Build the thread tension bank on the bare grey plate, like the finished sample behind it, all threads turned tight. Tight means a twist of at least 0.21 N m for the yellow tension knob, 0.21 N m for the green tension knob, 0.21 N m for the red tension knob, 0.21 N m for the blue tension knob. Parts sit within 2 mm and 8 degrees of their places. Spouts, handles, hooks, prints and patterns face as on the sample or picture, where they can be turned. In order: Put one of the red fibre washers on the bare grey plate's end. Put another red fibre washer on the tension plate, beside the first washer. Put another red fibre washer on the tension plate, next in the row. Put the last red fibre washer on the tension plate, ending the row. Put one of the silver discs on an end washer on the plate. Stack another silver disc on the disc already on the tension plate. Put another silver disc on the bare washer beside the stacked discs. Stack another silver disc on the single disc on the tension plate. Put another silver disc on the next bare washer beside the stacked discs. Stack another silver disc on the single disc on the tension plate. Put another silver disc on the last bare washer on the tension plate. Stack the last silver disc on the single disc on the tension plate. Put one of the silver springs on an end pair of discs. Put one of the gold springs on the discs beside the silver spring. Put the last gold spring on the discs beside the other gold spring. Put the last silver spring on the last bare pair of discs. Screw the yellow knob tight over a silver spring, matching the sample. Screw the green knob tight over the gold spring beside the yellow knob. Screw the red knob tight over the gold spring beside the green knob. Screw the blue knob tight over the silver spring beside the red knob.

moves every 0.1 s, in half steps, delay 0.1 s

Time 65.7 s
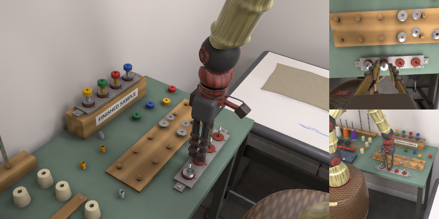C537 R528642398500600500555500583028e548480353

R503524499
R501512498
R501502498
hold
hold
R501498498500500500512
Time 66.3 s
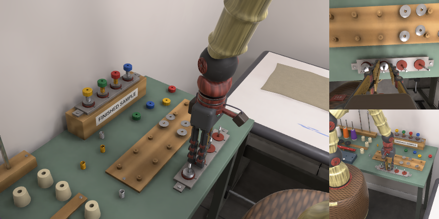C537 R528647398500600500555500583028e547483357

hold
hold
hold
hold
hold
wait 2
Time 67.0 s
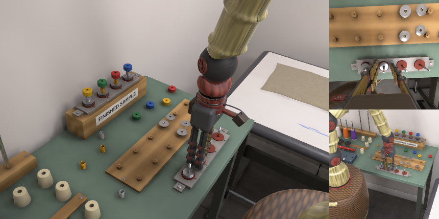C537 R528647398500600500555500583040e546483357

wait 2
R501486498
R501470498
R497452501
R493442508
R478450533
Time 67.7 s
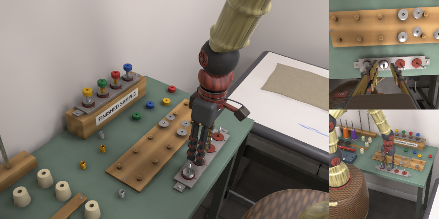C537 R528642399500600500555500583040e548480353

R465468553
R450486571
R443498584
R443504586
R445506580
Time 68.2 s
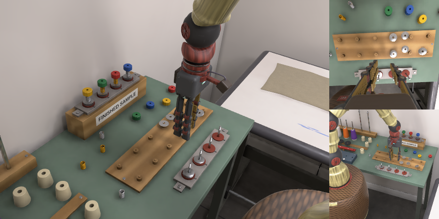C537 R517635414501600500555500583040e544481358

R453508568
R462512555
R476512534
R486510516
R494502504
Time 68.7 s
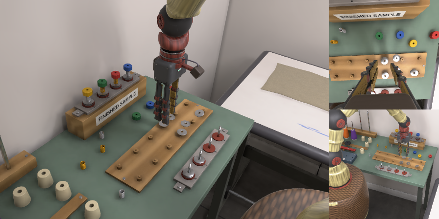C537 R505638432501600499555500583040e537490370

R500498500
hold
hold
R501506498
R501516498
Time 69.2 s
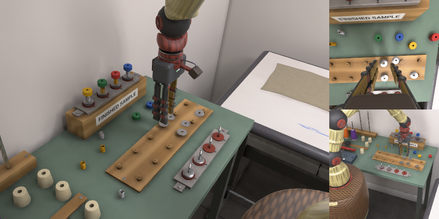C537 R505639433500600500555500583040e536492371

R501524496
R501526498
R499520496
R499512496
hold
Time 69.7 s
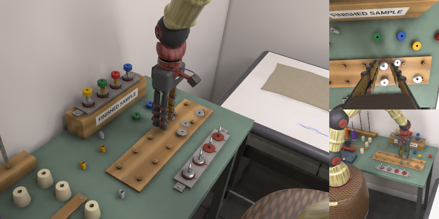C537 R505646433500600500555500583040e535495373

hold
R501496498500500500483
hold
hold
hold
hold
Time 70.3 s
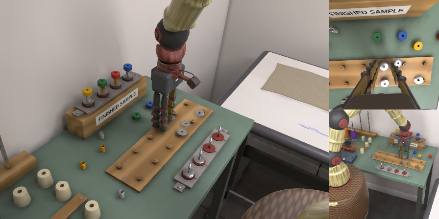C537 R505647433500600500555500583040e535496374

hold
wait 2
R501496498500500500493
R501496498500500500504
hold
hold
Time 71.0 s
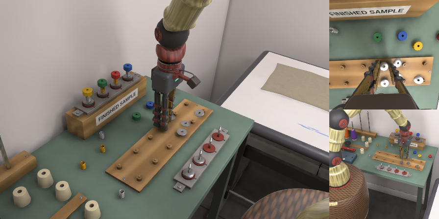C537 R505647433500600500555500583028e535496374

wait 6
R501496496
hold
R499496496
hold
hold
R501484498
R503470497
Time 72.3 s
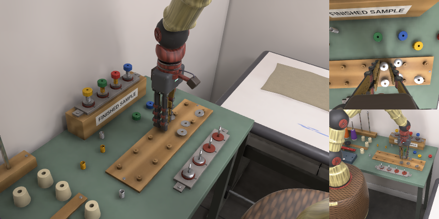C537 R504646433500600500555500583028e535495374

R505454491
R510446482
R524452462
R540468440
R552484423
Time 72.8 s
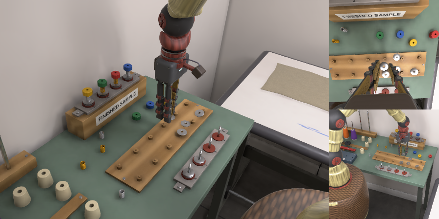C537 R507636429500600500555500583028e539487367

R557492416
R557498414
R554500417
R546500427
R537502441
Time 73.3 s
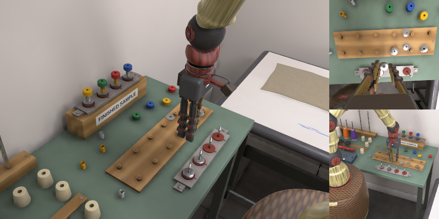C537 R522634407500600501555500583028e547479353

R526504460
R517504476
R508500490
hold
hold
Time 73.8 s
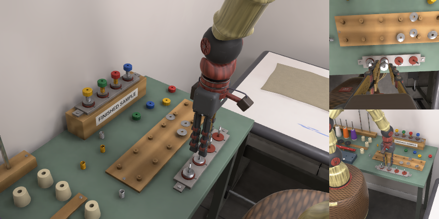C537 R528636398500600500555500583028e550477349

R503500497
R503504497
R503506497
R501508498
R501516498
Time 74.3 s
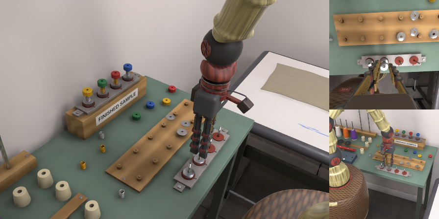C537 R529637398500600500555500583028e550477350

R501524496
R501532496
R501532496
R501524496
R501512496
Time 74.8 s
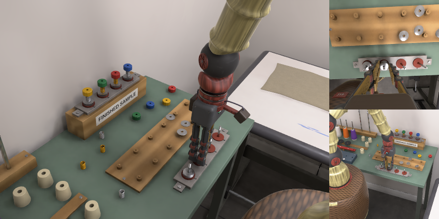C537 R529645398500600500555500583028e547482355

R501504496
hold
hold
R501498496499500502512
hold
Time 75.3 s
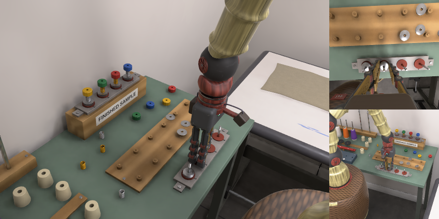C537 R529646398500600500555500583028e547483356

hold
hold
hold
hold
hold
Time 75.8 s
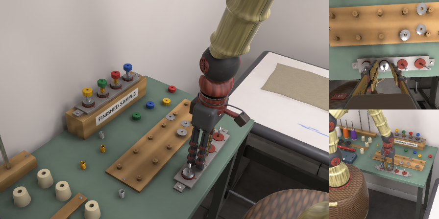C537 R529647398500600500555500583040e547483356

hold
R501484498
R501470498
R499454504
R496446511
R486454533
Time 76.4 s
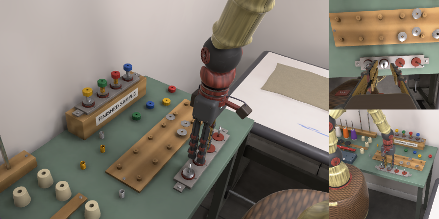C537 R528638399499600500555500583040e550478351

R477470555
R469488578
R467504584
R470512574
R477514555
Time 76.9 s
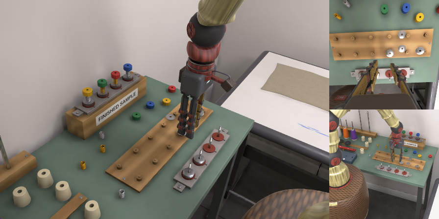C537 R521636417500600499555501583040e546481358

R486512533
R494510517
R498504506
hold
hold
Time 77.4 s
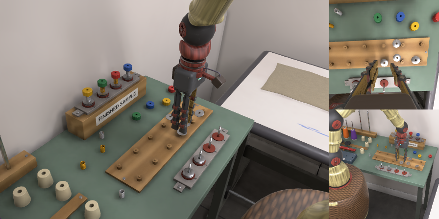C537 R518639424499600500555501583040e544486366

hold
R500506500
R500516500
R501524498
R499526497501500498500
R499520497
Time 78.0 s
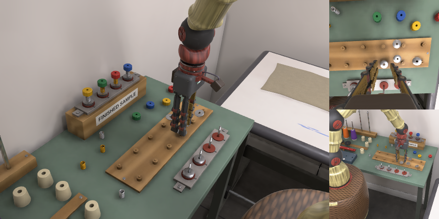C537 R518644424500600500555501583040e542490369

R501510498
R501502496
hold
hold
R501498498500500500483
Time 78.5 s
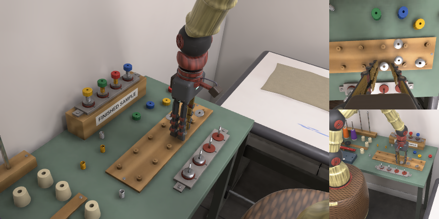C537 R518646424500600500555500583040e542491370

hold
hold
hold
hold
hold
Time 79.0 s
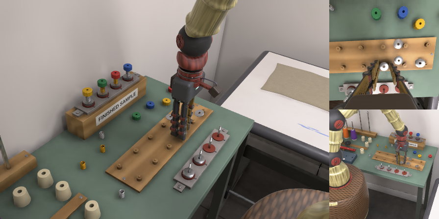C537 R518646424500600500555500583030e541491370

hold
hold
R501496498502500501493
R501496498502500501504
hold
hold
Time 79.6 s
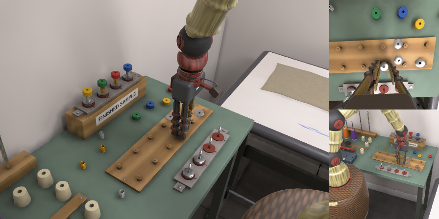C537 R518646424500600500555500583028e542491369

hold
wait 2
R501482498
R501468496
R510452491
R521444482
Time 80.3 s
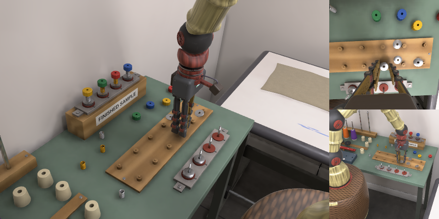C537 R518642424500600501555500583028e543487366

R542454466
R562472450
R569490448498500499500
R561498453
R542504466
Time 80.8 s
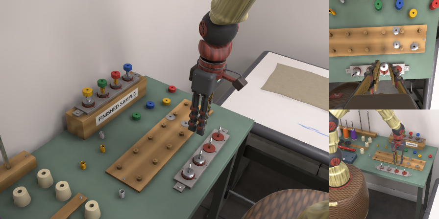C537 R530634415499600501555500583028e551480357

R524504481
R510502491
hold
hold
R501496496
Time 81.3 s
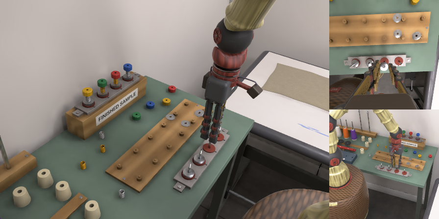C537 R537636411500600500555500583028e554479356

hold
R501500498
R502504501
R503508499
R501510498
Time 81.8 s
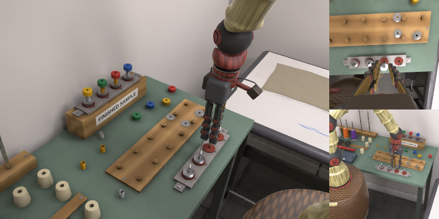C537 R537637411500600500555500583028e553479356

R499516497
R499526496
R501532498
R501532498
R501524496
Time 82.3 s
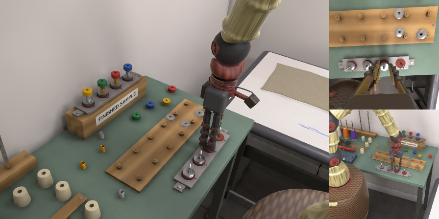C537 R537644411500600500555500583028e552483361

R501512496
R501502496502500501500
hold
hold
R501498498500500500512
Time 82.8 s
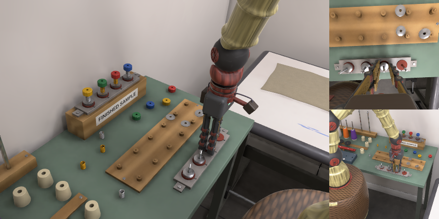C537 R537647411500600501555500583028e552485363

hold
hold
hold
hold
hold
R499498496500500500500
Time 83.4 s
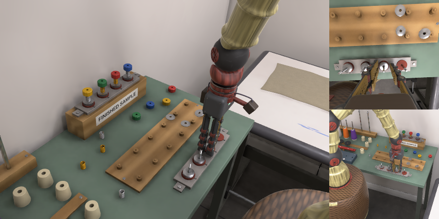C537 R537647411500600500555500583040e551486363

hold
hold
hold
R501482498
R500468500
R497450503500502500500
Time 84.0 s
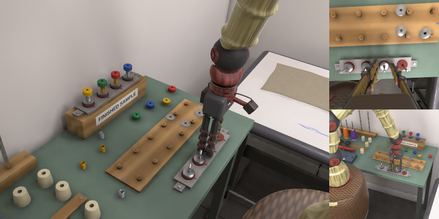C537 R537646411500600500555500583040e552485362

R490442511500510500500
R474450533500538500500
R456470553500568500500
R445488568500588500500
R440498575500596500500
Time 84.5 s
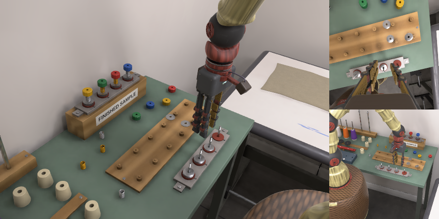C537 R531634418500600501576500565040e551481359

R438502576499598502500
R438504574501598503500
R446508564502588501500
R457512551502572501500
R471514534502546501500
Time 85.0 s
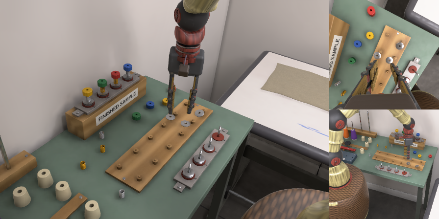C537 R514636438500600499598499481040e542490372

R483510518502522501500
R494504506
hold
hold
hold
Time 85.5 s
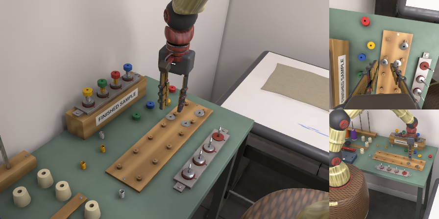C537 R510639444500600500592500460040e539494376

R499510497
R499522497
R499534496
R501538496
R501530498
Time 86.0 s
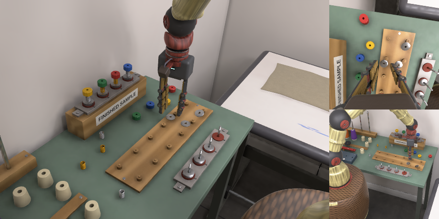C537 R510644444500600500592500460040e538497378

R501516498
hold
R501502496502500501490
R501502498500500500490
R501502498500500500490
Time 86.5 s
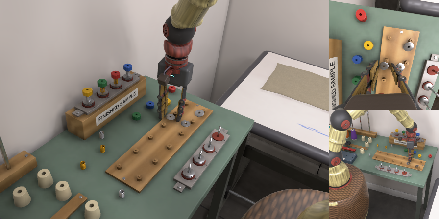C537 R510648444500600500592500460040e537500380

hold
hold
R501502496502500501490
R501502496500500500489
R501502496
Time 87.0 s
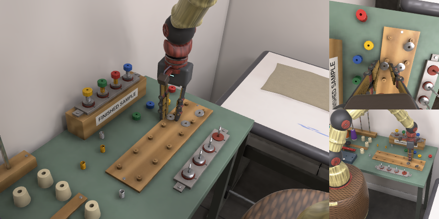C537 R509648444500600500592500460030e537500380

hold
hold
R501502496502500501493
hold
R501502496500500500504
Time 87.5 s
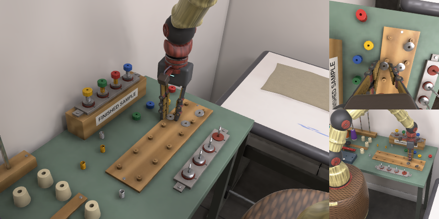C537 R510648444500600500592500460028e537500380

hold
hold
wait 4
R501488496
R502472494500498500500
R505446493500490500500
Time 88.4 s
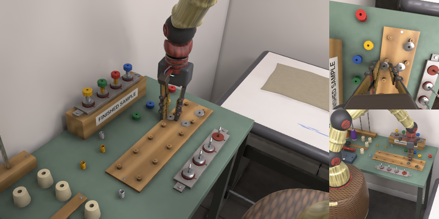C537 R510648444500600500592500460028e537500380

R511432487500476500500
R526438467500452500500
R542458445500428500500
R555478428500412500500
R561492422499404497500
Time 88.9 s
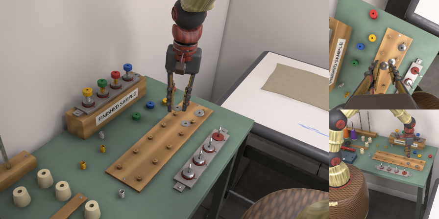C537 R515635437499600501600501495028e543488370

R564498419499402497500
R564498420499404497500
R557500427498416499500
R547502438498434499500
R533504459501464498500
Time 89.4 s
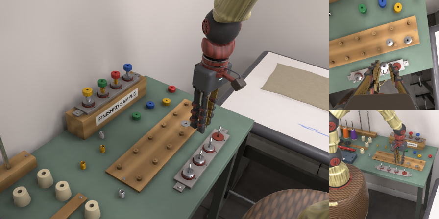C537 R532634416499600500568500573028e552480358

R519504475501488498500
R508502488
hold
hold
R501500496
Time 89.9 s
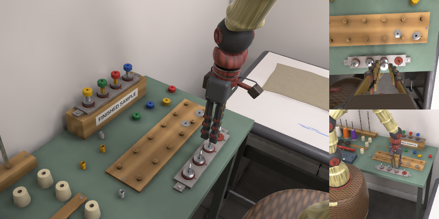C537 R537636411500600500555500584028e554479355

R501504496
R501508498
R500508500
R501516498
R501522498
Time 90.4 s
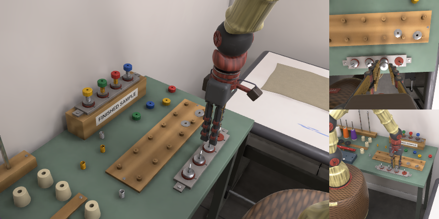C537 R537638411500600500555500583028e553481357

R501528498
R501530496
R501522496
R501510498
R501502498
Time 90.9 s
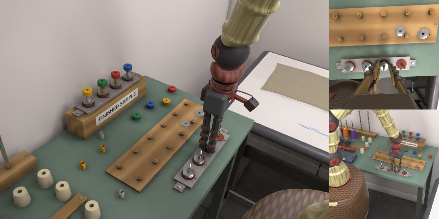C537 R537645411500600500555500583028e552485362

hold
hold
R501498496500500500512
Re497500516
hold
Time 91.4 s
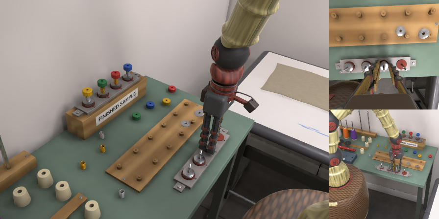C537 R537646411500600500555500583028e552485362

hold
hold
hold
hold
hold
R501486498
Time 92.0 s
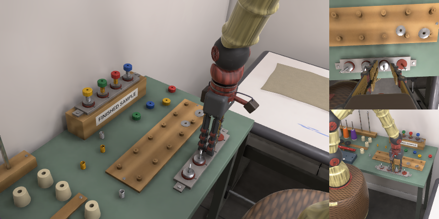C537 R537646410500600500555500583040e552485363

R500472500
R501454504500498500500
R499444515500490500500
R497454539500464500500
R495472562498436499500
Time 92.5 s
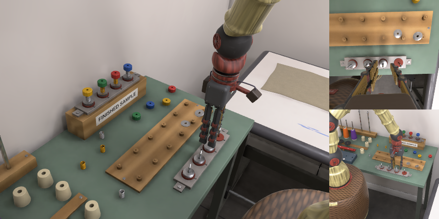C537 R537638412500600501552500585040e553480358

R493490580498418499500
R493498593500410500500
R495502594502406501500
R494504589502408501500
R495508575502418501500
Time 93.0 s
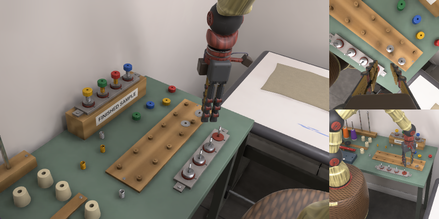C537 R535635435500600499480501598040e552486369

R496512560502434501500
R497512539502458501500
R497510520502482501500
R500504506
R500498500502498501500
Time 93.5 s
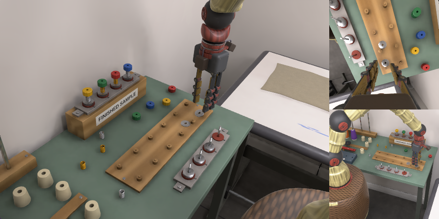C537 R534639450500600499434501575040e551493379

R501496496
hold
R501498498503502499500
R498506499504502495500
R494518498507500492500
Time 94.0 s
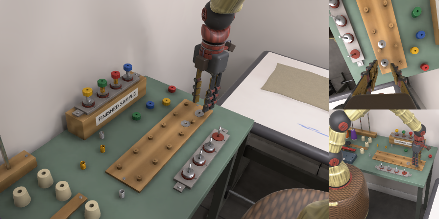C537 R534639450500600500434500575040e551494379

R494528498506500494500
R497534497506500496500
R501526498
R501514498
hold
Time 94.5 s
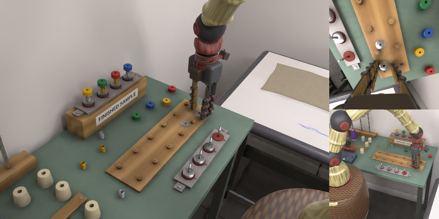C537 R533647450505600504434500575040e548498382

R501498496
R501496496500500500483
hold
hold
hold
hold
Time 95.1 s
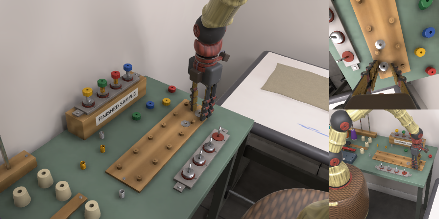C537 R533648450505600505434500575040e548498382

hold
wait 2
R501496498500500500493
R501496498500500500504
hold
hold
